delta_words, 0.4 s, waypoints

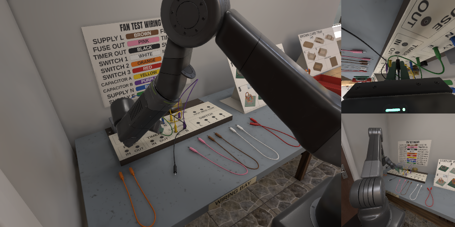R -86 436 644, 36 72 59, -85 0 52, 11. Base. Camera 1335, -4 49 87, 100 9 0

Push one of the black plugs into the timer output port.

R right 1 down 1 close 11 B500500500
